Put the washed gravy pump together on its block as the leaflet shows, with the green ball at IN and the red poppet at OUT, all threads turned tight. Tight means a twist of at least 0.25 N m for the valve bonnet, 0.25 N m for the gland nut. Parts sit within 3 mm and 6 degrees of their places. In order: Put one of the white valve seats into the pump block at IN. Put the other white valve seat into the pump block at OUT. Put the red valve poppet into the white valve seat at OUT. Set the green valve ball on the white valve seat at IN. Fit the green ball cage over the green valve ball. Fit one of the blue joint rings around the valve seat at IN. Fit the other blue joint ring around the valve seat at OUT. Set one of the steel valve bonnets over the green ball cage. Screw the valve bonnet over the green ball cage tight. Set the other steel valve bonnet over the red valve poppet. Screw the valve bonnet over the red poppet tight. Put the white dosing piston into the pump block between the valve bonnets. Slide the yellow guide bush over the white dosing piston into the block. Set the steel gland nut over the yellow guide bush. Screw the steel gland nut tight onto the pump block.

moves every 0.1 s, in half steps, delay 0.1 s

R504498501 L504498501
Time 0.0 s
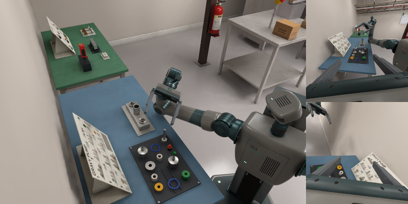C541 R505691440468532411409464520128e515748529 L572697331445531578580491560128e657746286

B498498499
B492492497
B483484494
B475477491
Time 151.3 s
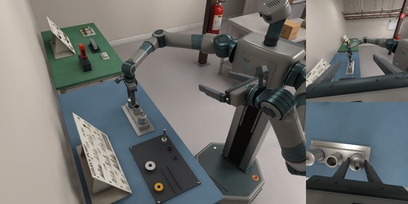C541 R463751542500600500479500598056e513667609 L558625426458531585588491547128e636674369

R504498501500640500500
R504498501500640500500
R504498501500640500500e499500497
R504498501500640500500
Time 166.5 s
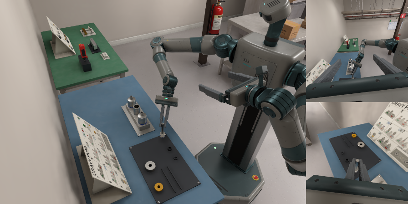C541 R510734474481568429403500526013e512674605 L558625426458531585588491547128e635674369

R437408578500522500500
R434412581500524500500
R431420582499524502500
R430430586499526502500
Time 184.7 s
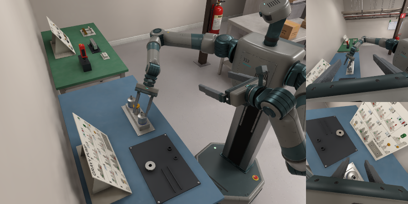C541 R480728484472584453405481523061e508663600 L558625426458531585588491547128e635674369

R532538384535470497500
R532548384534470495500
R533556387534468495500e479510321
R533562387532468494503
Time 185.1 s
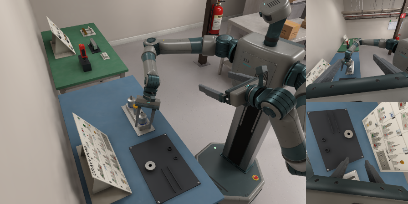C541 R486736461482594470402481499064e498665563 L558625426458531585588491547128e635674369

R532566388532468492500
R532568388530468492500
R531566392529470491500
R529562398525472490500
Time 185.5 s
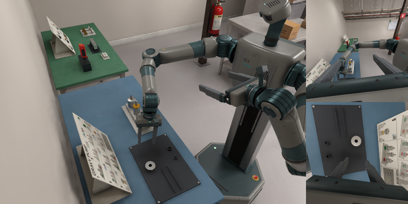C541 R490747442492599486403488477067e500669532 L558625426458531585588491547128e636674369

R526554414520474490500
R520542429515478493503
R515528450512484496500
R509518469507490498500
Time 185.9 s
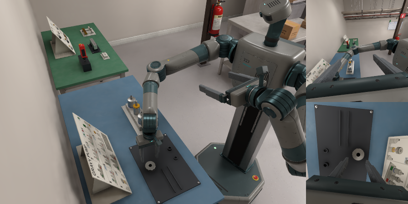C541 R494756428499600497407497463070e506672514 L559625426458531585588491547128e636674369

R505508485
hold
R502500501500500500500
hold
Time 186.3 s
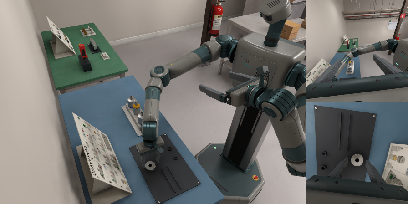C541 R495758424500600500409500459070e510674507 L559625426458531585588491547128e636674369

hold
hold
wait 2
R498498506
hold
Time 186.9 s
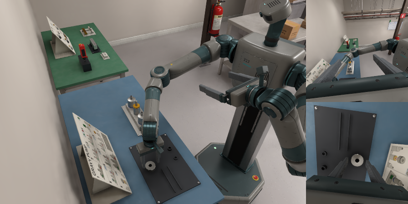C541 R495759424500600500409500459070e510674506 L559625426458531585588491547128e636674369

hold
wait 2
R501506503
R501518503
R501532503
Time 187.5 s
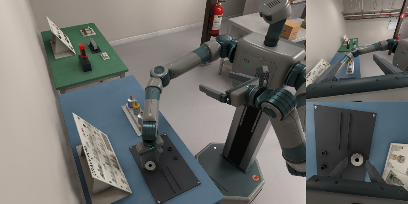C541 R495759424500600500409500459070e510674507 L559625426458531585588491547128e636674369

R501538503
R502532501
R502522501
R501512503
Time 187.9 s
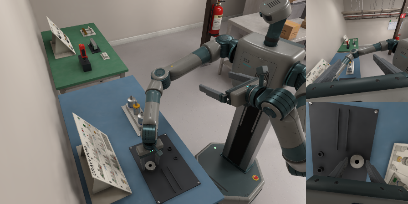C541 R495765424500600500409500459070e512678506 L559625426458531585588491547128e636674369

hold
hold
hold
hold
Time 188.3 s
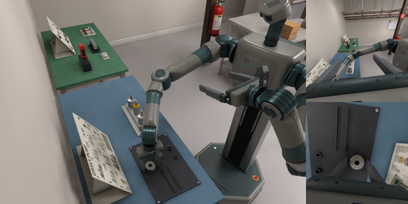C541 R495767424500600500409500459070e512678506 L559625426458531585588491547128e636674369

R502496501500500500460
R502496501500500500460
R502496501500500500460
R501496503500500500490
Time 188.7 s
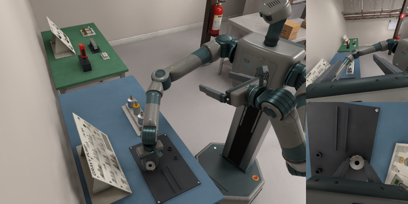C541 R495767424500600500409500459055e512678506 L559625426458531585588491547128e636674369

R501488503500500500490
R501476503499500502490
R500454513499496502500
R496436530500490500500
R489422556500480500500
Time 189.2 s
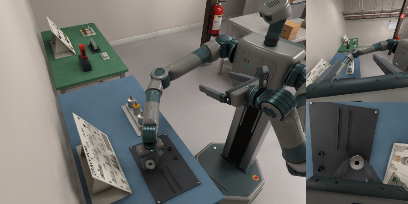C541 R494761426499600500410499457055e510675508 L559625426458531585588491547128e636674369

R483418581501468498500
R480418601501460498500
R477420610501456498500
R477422615501456498500
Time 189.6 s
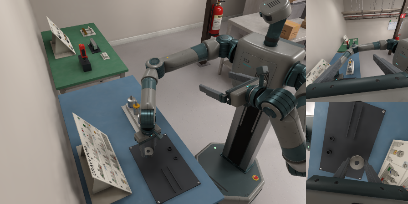C541 R491748441499600500420499439055e502667525 L559625426458531585588491547128e636674369

R476422617501456498500
R476424617501454498500
R475426616501454498500
R475434616503454499500
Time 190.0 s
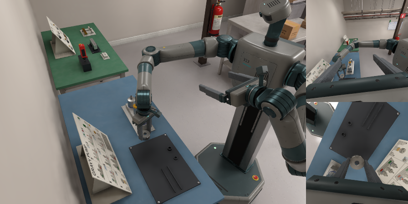C541 R486735460500600499439499420055e498660545 L558625426458531585588491547128e636674369

R476444617502454501500e496468602
R476456617502454501500e501476600
R476468617502454501500e506482599
R476478617501454498500e510490599
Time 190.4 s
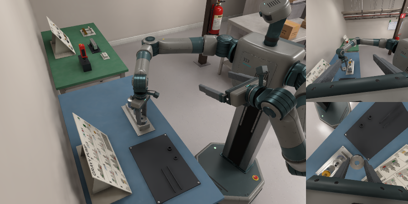C541 R482727480499600500463499407055e498655564 L558625426458531585588491547128e636674369

R476488617501454498500e515492598
R475492616500454500500
R475494616502452501500
R477496615502454501500
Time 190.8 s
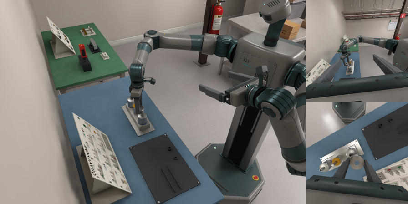C541 R477726499500600499490499401055e501654582 L558625426458531585588491547128e635674369

R479498609502456501500
R481498597502462501500
R484496581502468501500
R489496562502476501500
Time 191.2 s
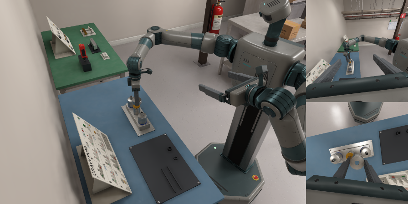C541 R473726517500600500514500401055e506654596 L558625426458531585588491547128e636674369

R494496542500482500500
R498496525
R501496511500494500500
hold
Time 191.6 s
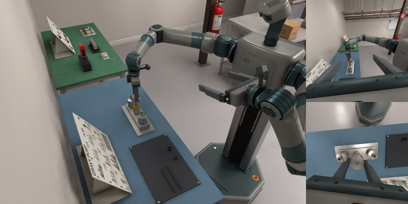C541 R472726522500600500522500402055e508655600 L558625426458531585588491547128e636674369

hold
R502496501
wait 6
R504500499
R504506499
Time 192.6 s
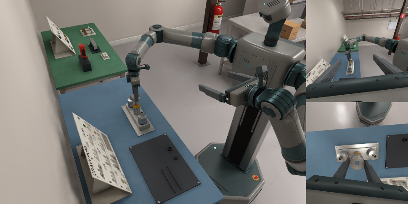C541 R472726523500600500522500403055e508655600 L558625426458531585588491547128e636674369

R504518499
R504528499
R503538499
R503542499
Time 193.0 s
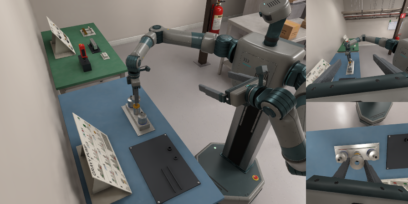C541 R472730522500600500522500403055e508656600 L558625426458531585588491547128e636674369

R503544499
R504544499
R504538499
R504532499
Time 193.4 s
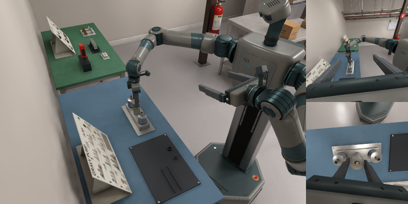C541 R472738522500600500522500403055e508658600 L558625426458531585588491547128e636674369

R504522501
R502514501
hold
hold
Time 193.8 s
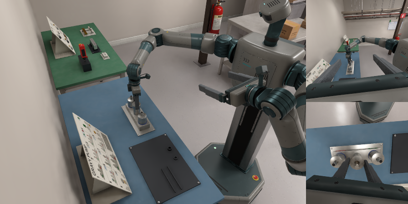C541 R472742522500600500522500403055e507660599 L558625426458531585588491547128e636674369

hold
hold
R504498501500548500500e496498492
R502500501500594500500
R502500501500628500500
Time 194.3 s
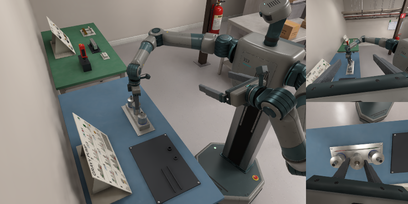C541 R472742522500600500509500400055e507660599 L558625426458531585588491547128e635674369

R502500501500638500500
R502500501500640500500e498500495
R501500503500640500500
R501500503500640500500
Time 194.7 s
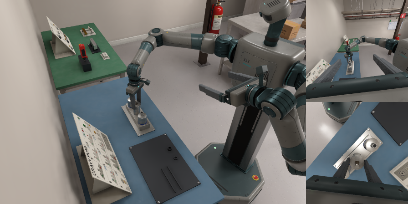C541 R472742522500600500435500424055e507660599 L558625426458531585588491547128e635674369

R501500503500642500500
R501500503500642500500
R501500503500642500500e498498495
R501500503500642500500
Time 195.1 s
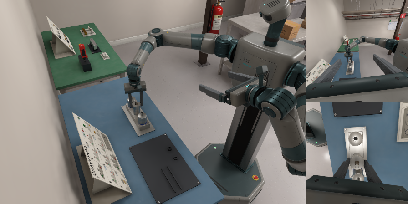C541 R472743522500600500400500497055e507660599 L558625426458531585588491547128e635674369

R501500503500642500500
R501500503500640500500
R501500503499640502500
R501500503499640502500
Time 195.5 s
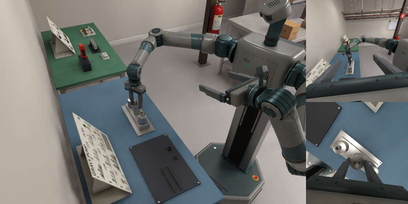C541 R472743522500600500431500572055e507661599 L558625426458531585588491547128e635674369

R501500503499642502500e499500497
R501500503500642500500
R501500503500642500500
R501500503500642500500
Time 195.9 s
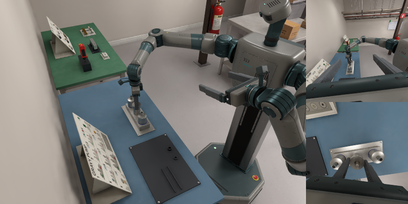C541 R472743522500600500507500600055e507661599 L558625426458531585588491547128e635674369

R501500503499642502500
R501500503499640502500e499500497
R501500503499640502500
R503500503499642502500
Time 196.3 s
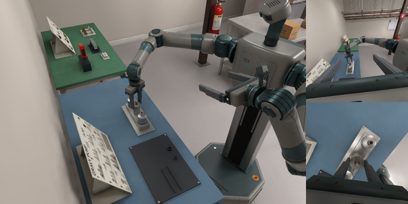C541 R472743522500600500578500562055e507661599 L558625426458531585588491547128e635674369

R503500503499634502500
R503500503499596502500
hold
hold
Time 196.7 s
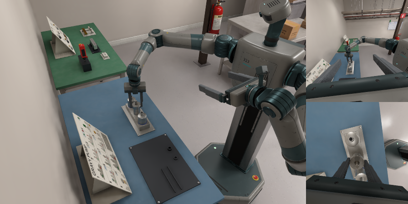C541 R472743522500600500600500497055e508662599 L558625426458531585588491547128e635674369

hold
hold
hold
R503500503500500500511
hold
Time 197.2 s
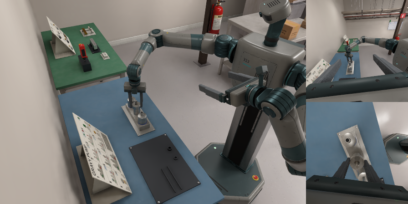C541 R472743522500600500600500493055e508662599 L558625426458531585588491547128e635674369

hold
hold
R503496499502474501500
R503496499502432501500
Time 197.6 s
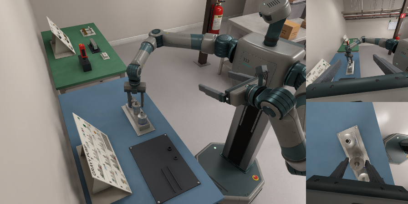C541 R472743523500600500600500494066e508662599 L558625426458531585588491547128e635674369

R503496499500392500500e496496492
R503498499500370500500
R502498501499362502500
R502498501499362502500
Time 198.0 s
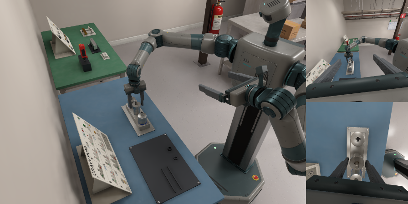C541 R472743522500600500585500552066e507661599 L558625426458531585588491547128e636674369

R504496501500362500500e498496495
R504496499500362500500
R503496499500360500500
R503498499500360500500
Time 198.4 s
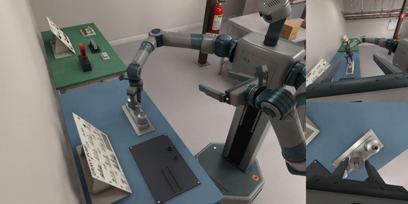C541 R472743523500600500530500595066e508661599 L558625426458531585588491547128e636674369

R503496499500360500500
R502496501499360502500e496498492
R502496501499360502500
R504498501499362502500
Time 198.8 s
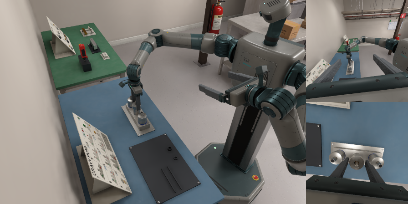C541 R472743522500600500441500581066e507661599 L558625426458531585588491547128e636674369

R504498499500362500500
R504498499502362501500e496498492
R503496499502360501500
R503496499500360500500
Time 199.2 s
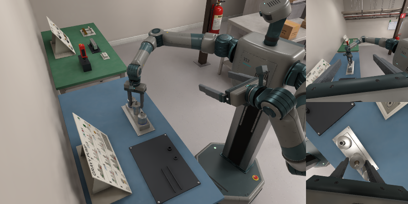C541 R472743522500600500401500513066e507660599 L558625426458531585588491547128e636674369

R502496501500360500500
R502498501500362500500e496498492
R502498501500362500500
R503496499502362501500
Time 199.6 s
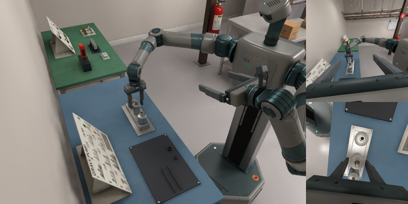C541 R472743522500600500423500436066e507660599 L558625426458531585588491547128e636674369

R503496499502360501500
R503496499500360500500e495496490
R504498501500360500500
R504498501500362500500
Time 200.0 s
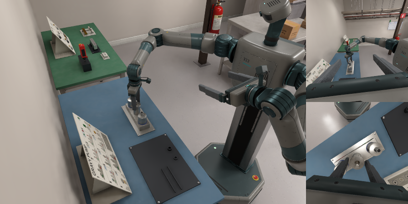C541 R472743522500600500495500400066e507659599 L558625426458531585588491547128e636674369

R504496501500362500500
R503496499502360501500
R503496499502384501500
R503498499499428502500
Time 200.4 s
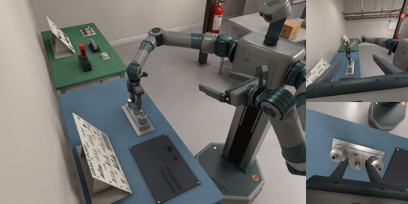C541 R472743523500600500562500422066e507660599 L558625426458531585588491547128e636674369

hold
hold
R502496501500500500460
R503496499500500500460
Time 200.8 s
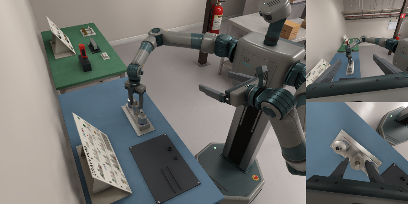C541 R472743522500600500583500445064e507660599 L558625426458531585588491547128e636674369

R500496500502500501460
R502496501502500501490
R502496501500526500490e496496492
R502498501500570500490
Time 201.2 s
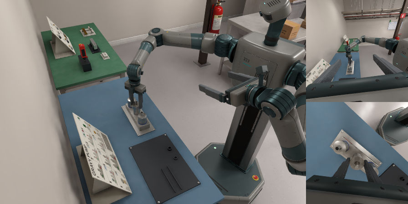C541 R472743522500600500582500443056e507660599 L558625426458531585588491547128e636673369

R502498501500610500500
R500498500500630500500
R500498500500638500500e496502492
R499498502500640500500
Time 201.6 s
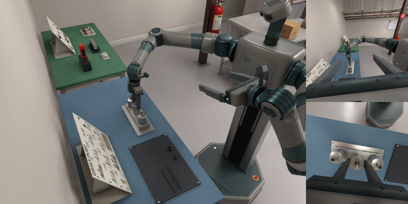C541 R473743522500600500527500404056e507660599 L558625426458531585588491547128e636674369

R499498502499640502500
R499498502499640502500
R499498502500640500500e498500495
R501498503500642500500
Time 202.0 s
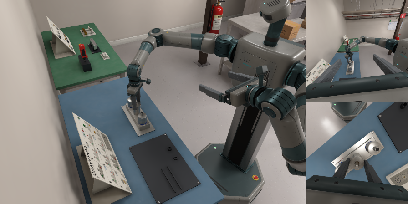C541 R472743522500600500448500414056e507660599 L558625426458531585588491547128e636674369

R501498504500642500500
R501498504502642501500
R501498504502640501500
R501498504500640500500e498500495
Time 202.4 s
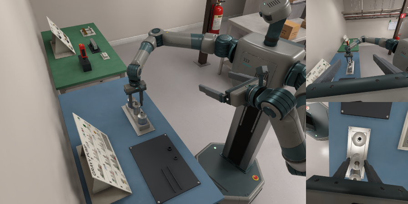C541 R472743522500600500405500470056e507660599 L558625426458531585588491547128e636674369

R501498504500640500500
R502498505500642500500
R502498505500642500500
R502498505500642500500
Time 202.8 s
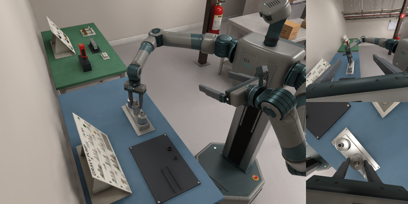C541 R472743522500600500419500558056e507661599 L558625426458531585588491547128e635674369

R503498503500640500500e496498492
R503498503500640500500
R503498503500640500500
R503498503500642500500
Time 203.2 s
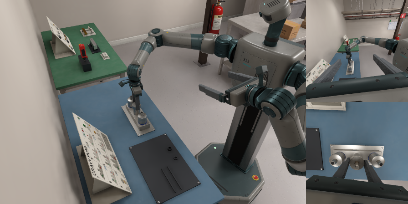C541 R472743522499600500487500599056e507661599 L558625426458531585588491547128e635674369

R505498504498642499500
R503498503498640499500
R504498501498640499500e498500495
R504498501498640499500
